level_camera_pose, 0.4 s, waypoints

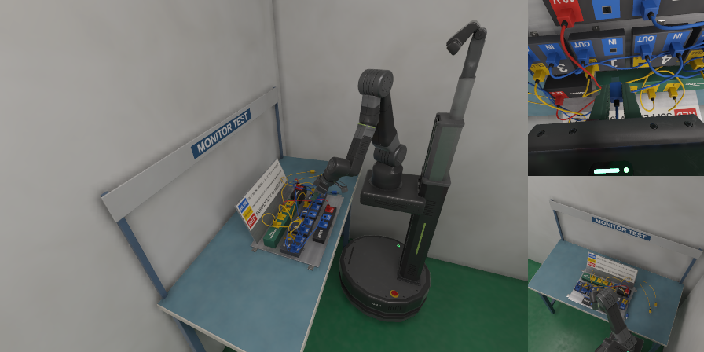R 151 770 993, -45 86 23, -45 0 -89, 17. Base. Camera 920, -7 52 85, 99 13 0
R538692498455586523455500411017 B500500500

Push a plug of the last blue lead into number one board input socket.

R535709500455587522455500411000
